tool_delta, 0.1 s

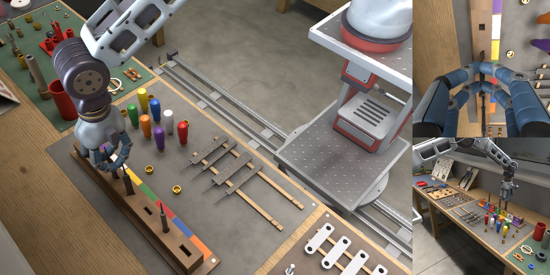R -202 640 455, -1 100 0, 72 1 69, 0, tips 18 -7 146, 18 4 143, -18 6 145, -18 -5 145. Camera 786, 0 78 63, 100 0 0

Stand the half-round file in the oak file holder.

R497501512500499500516t500490500i500513504m500511501r500489501
